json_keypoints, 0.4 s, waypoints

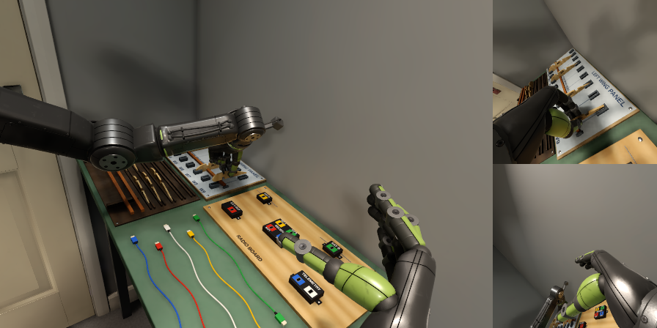R 417 -277 287, 19 98 7, 94 -20 26, 96, tips 15 -12 123, 21 106 124, 4 106 125, -13 107 122, -28 104 102. L 623 192 40, 6 2 -100, -7 -100 -3, 1, tips 15 -39 124, 21 -55 124, 5 -54 123, -10 -40 66, -21 -39 59. Base. Camera 174 -407 484, 57 67 -49, 79 -61 9
{"right": {"points": [393.9, -394.6, 278.4, 361.9, -265.4, 272.0, 471.3, -288.7, 302.4], "thumb": [14.9, -12.0, 123.1], "index": [21.1, 105.6, 124.2], "middle": [3.9, 106.3, 125.3], "ring": [-12.6, 106.7, 121.6], "little": [-28.1, 104.4, 102.2]}, "left": {"points": [615.3, 189.8, 159.8, 622.0, 182.0, 39.8, 623.4, 202.5, 40.3], "thumb": [15.1, -38.8, 123.9], "index": [21.1, -54.6, 123.7], "middle": [5.1, -54.2, 123.1], "ring": [-9.5, -40.2, 65.5], "little": [-21.3, -39.0, 59.3]}, "base": [0.0, 0.0, 0.000]}

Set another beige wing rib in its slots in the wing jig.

{"right": {"points": [394.0, -394.5, 278.7, 361.9, -265.3, 272.0, 471.3, -288.6, 302.6]}, "left": {"points": [614.7, 191.7, 158.7, 621.3, 184.1, 38.7, 622.7, 204.0, 39.1], "thumb": [15.4, -44.2, 122.3], "index": [20.6, -52.4, 122.9], "middle": [5.1, -51.8, 122.0], "ring": [-9.6, -40.2, 65.0], "little": [-21.0, -39.0, 58.9]}, "base": [-0.1, 0.1, 0.000]}
